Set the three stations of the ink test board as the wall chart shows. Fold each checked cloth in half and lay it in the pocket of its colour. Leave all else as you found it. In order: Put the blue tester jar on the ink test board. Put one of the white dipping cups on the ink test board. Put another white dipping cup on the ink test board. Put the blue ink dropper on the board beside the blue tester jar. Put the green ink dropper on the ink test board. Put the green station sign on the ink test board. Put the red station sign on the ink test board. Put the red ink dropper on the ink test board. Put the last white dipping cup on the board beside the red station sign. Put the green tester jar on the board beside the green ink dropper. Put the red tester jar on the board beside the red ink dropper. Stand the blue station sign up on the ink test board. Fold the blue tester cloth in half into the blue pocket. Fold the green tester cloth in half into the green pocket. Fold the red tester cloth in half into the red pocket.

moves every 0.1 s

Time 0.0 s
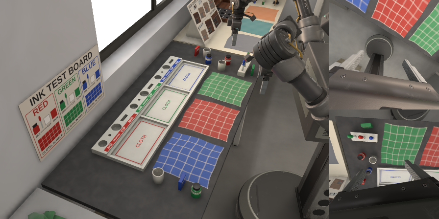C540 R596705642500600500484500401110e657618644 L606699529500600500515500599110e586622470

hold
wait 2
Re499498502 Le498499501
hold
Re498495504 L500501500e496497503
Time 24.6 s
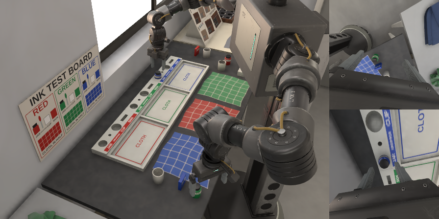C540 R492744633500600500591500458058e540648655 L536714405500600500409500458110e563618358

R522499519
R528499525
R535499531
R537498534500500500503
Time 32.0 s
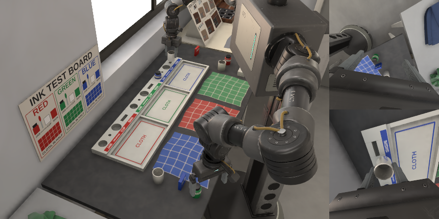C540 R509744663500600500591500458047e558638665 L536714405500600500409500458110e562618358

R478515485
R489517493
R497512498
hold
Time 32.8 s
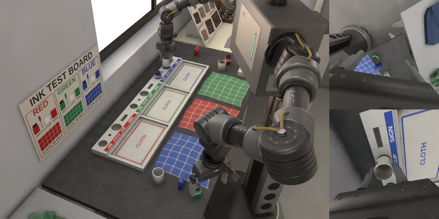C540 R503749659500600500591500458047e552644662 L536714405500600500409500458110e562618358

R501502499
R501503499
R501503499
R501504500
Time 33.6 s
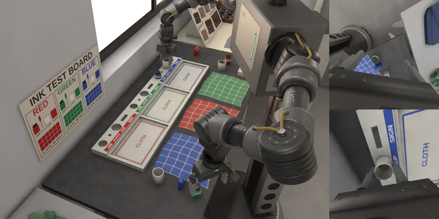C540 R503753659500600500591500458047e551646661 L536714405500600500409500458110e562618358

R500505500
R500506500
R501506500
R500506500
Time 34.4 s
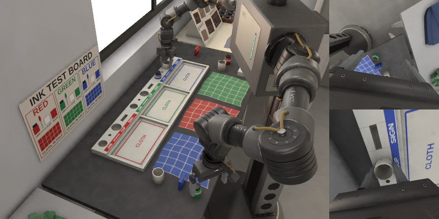C540 R503758659500600500591500458047e550649660 L536714405500600500409500458110e562618358

R500506500
R500505500
R500500500
hold
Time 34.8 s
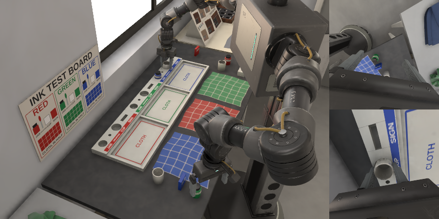C540 R503758659500600500591500458047e550650659 L536714405500600500409500458110e562618358

hold
hold
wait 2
R500500500500500500517
hold
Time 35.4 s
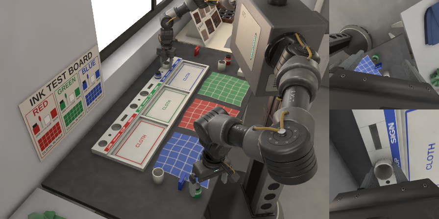C540 R503758659500600500591500458047e550649660 L536714405500600500409500458110e562618358

hold
hold
R500498500
R500489500
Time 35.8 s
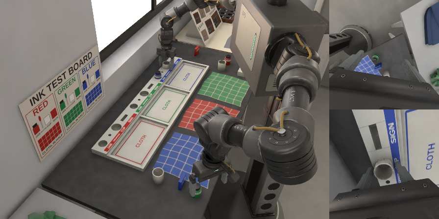C540 R503758659500600500591500458064e550649660 L536714405500600500409500458110e562618358

R500477500
R500469500
R500469500
R501480500
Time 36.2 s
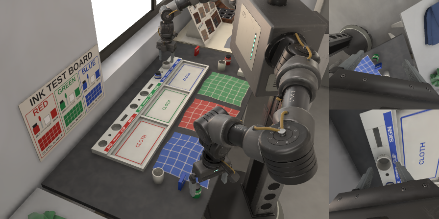C540 R503748659500600500591500458064e553643662 L536714405500600500409500458110e562618358

R500491500
hold
R500500500
hold
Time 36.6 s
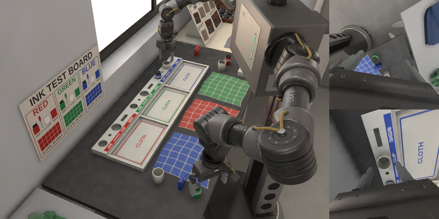C540 R503746659500600500591500458064e553642663 L536714405500600500409500458110e562618358

R504500500
R512500500
R522499502
R532499503
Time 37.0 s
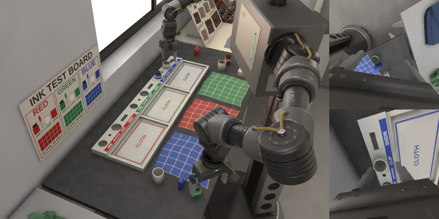C540 R509746659500600500591500458064e556640664 L536714405500600500409500458110e562618358

R541499504
R548499504
R552498504
R553498503
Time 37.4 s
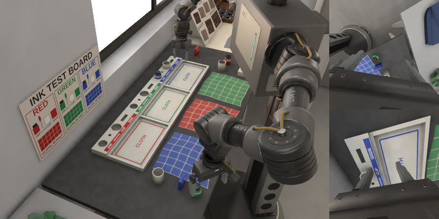C540 R527745660500600500591500458064e566631668 L536714405500600500409500458110e562618358

R552499503
R552499504
R552499504499500500503
R553498504
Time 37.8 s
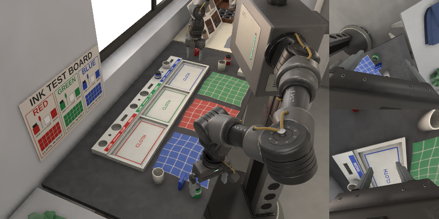C540 R548745662500600500591500458067e574620670 L536714405500600500409500458110e562618358

R553498504500499500500
R553498504
R553499504
R552499504e510490500
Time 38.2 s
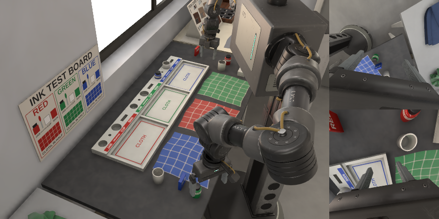C540 R569744663500600500591500459067e577613670 L536714405500600500409500458110e562618358

R551500504e507495500
R547501504
R541503503
R528506502
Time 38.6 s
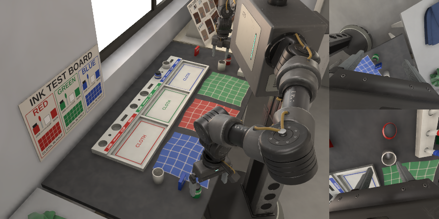C540 R586745664500600500591500459067e579612670 L536714405500600500409500458110e563618358

R518506501
R508504501
hold
hold
hold
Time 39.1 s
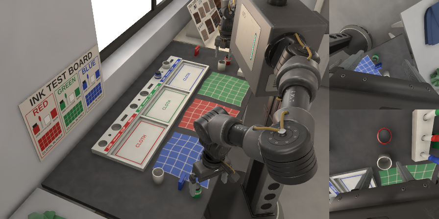C540 R589747665500600500591500459067e579615670 L536714405500600500409500458110e563618358

R500507499
R500515499
R500523499
R500526500
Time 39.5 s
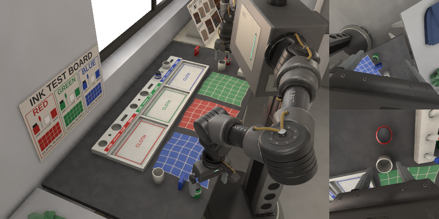C540 R589753664500600500591500459067e578620670 L536714405500600500409500458110e563618358

R500524500
R500520500
R500511500
hold
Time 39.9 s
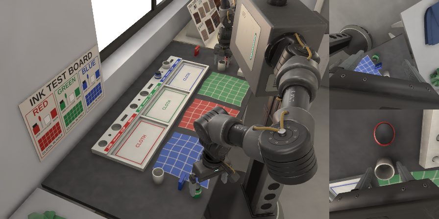C540 R589760664500600500591500459067e576628670 L536714405500600500409500458110e563618358

R501500500
R501500500500501500496
hold
R500500500
hold
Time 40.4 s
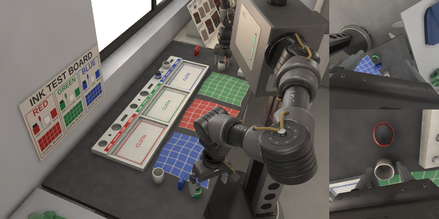C540 R589760664500600500591500458067e576628670 L536714405500600500409500458110e562618358

hold
hold
R500500500500500500496
hold
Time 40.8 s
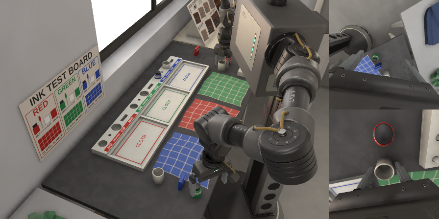C540 R589760664500600500591500458059e576628670 L536714405500600500409500458110e562618358

R500500500500500500496
hold
R500500500500500500496
hold
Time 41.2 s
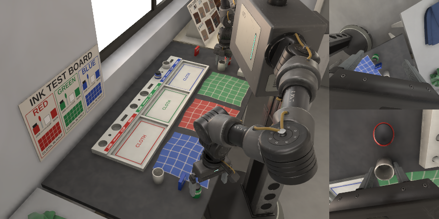C540 R589760664500600500591500458051e576628670 L536714405500600500409500458110e562618358

R500500500500500500496
hold
R500500500500500500496
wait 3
R500492500
R500482500
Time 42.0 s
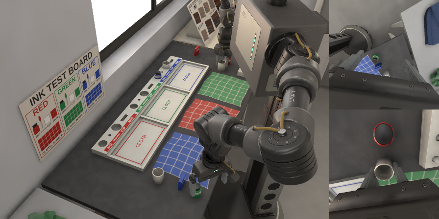C540 R589759664500600500591500458047e576628670 L536714405500600500409500458110e562618358

R500470500
R498463498
R489461492
R479465484
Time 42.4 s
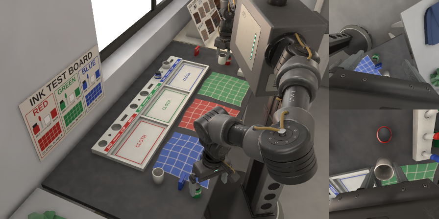C540 R588746663500600500591500458047e578614670 L536714405500600500409500458110e562618358

R468477476
R461489471
R457497469
R457499469
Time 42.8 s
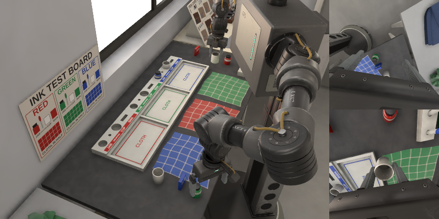C540 R574740653500600500591500458047e579609669 L536714405500600500409500458110e562618358

R457500468
R458499468
R458499469
R458499469
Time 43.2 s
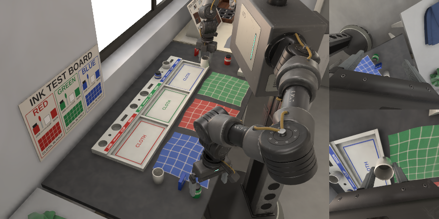C540 R557739641500600500591500458047e575616670 L536714405500600500409500458110e562618358

R457499468
R457499469
R457500469
R457500469
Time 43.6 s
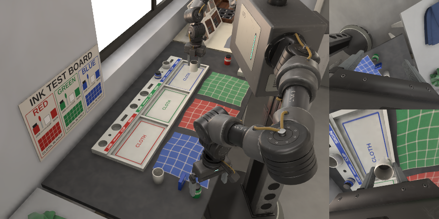C540 R540739629500600500591500458047e568630669 L536714405500600500409500458110e562618358

R457500470e467537487
R456499470e463533484
R456499471
R456500471
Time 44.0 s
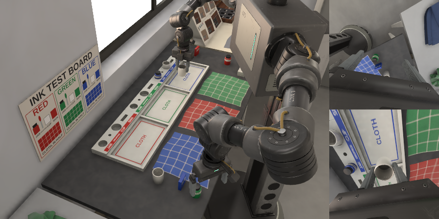C540 R523739617500600500591500458047e554644663 L536714405500600500409500458110e562618358

R456500472e460523476
R455500473e456511475
R454500474e454501474
R453500475e454494473
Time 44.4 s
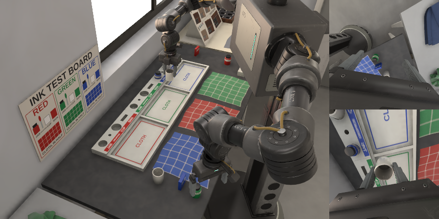C540 R505739607500600500591500458047e537650653 L536714405500600500409500458110e562618358

R453501477e457493472
R452501478e459492470
R452502478e463495469
R453503479500499501500
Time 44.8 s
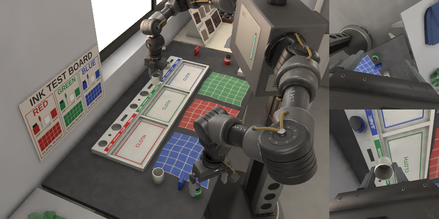C540 R486740598500600500591500458047e520647641 L536714405500600500409500458110e562617358

R459508482
R466512485
R480517491
R493519497
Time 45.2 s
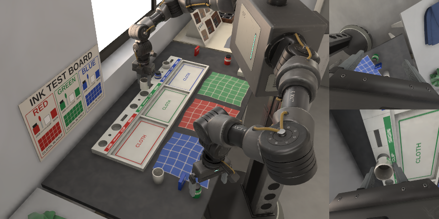C540 R472744592500600500591500459047e512650630 L536714405500600500409500458110e562618358

R500516500
R501510501
R501505500
hold
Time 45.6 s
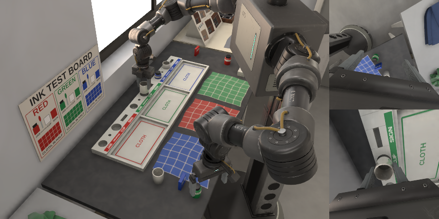C540 R472749592500600500591500459047e512653629 L536714405500600500409500458110e562618358

hold
R500500500
hold
hold
hold
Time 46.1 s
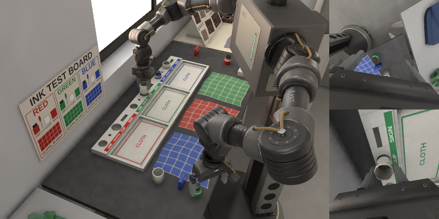C540 R472749592500600500591500459047e512653629 L536714405500600500409500458110e562618358

R500502501
R500503501
R500504500
R500504500
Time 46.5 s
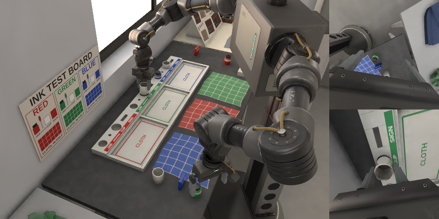C540 R472751592500600500591500459047e512653629 L536714405500600500409500458110e562618358

R500505500
R500505500
R500506500
R500506500
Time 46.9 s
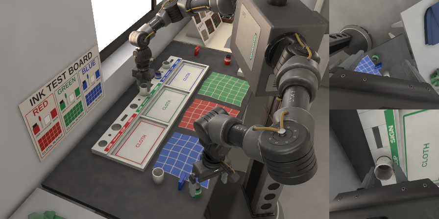C540 R472753592500600500591500459047e512655628 L536714405500600500409500458110e562618358

R500506500
R500506500
R501506500
R501506500
